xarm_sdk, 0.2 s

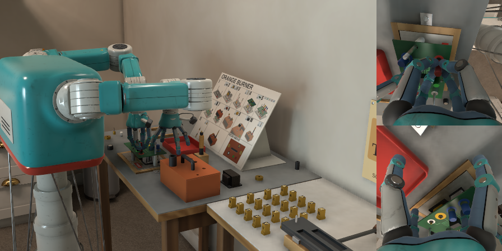R 423 -52 58, -2 1 -100, -100 9 2, 126, tips 0 -73 123, 73 0 123, 0 74 122, -72 0 124. L 301 -57 79, 4 -2 -100, -71 -70 -1, 5, tips 0 8 122, 10 0 122, 0 -10 122, -8 0 122. Base. Camera -359 -1467 638, 50 82 -30, 86 -52 0
right.set_servo_cartesian([422.8, -52.0, 57.7, 178.8, 0.2, -94.9])
right.set_gripper_position(850)
right.move_thumb(0.0, -73.0, 123.1)
right.move_index(72.6, 0.0, 123.1)
right.move_middle(0.0, 74.1, 122.4)
right.move_ring(-72.4, 0.0, 123.5)
left.set_servo_cartesian([301.3, -57.0, 78.7, -179.2, -2.6, -45.6])
left.set_gripper_position(35)
left.move_thumb(0.0, 8.3, 122.1)
left.move_index(10.1, 0.0, 122.5)
left.move_middle(0.0, -10.2, 122.4)
left.move_ring(-8.4, 0.0, 122.4)
base.move(0.0, 0.0, 0.0)

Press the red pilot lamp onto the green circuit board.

right.set_servo_cartesian([422.9, -52.5, 52.3, 180.2, 0.0, -95.1])
right.set_gripper_position(801)
right.move_thumb(0.0, -72.7, 123.8)
right.move_index(73.0, 0.0, 122.8)
right.move_middle(0.0, 62.1, 126.4)
right.move_ring(-72.3, 0.0, 123.6)
left.set_servo_cartesian([300.7, -57.3, 73.4, -179.2, -2.5, -45.6])
left.set_gripper_position(0)
left.move_thumb(1.0, -12.8, 106.8)
left.move_index(-24.9, -2.0, 89.5)
left.move_middle(2.0, 24.7, 90.0)
left.move_ring(22.6, -2.0, 97.4)
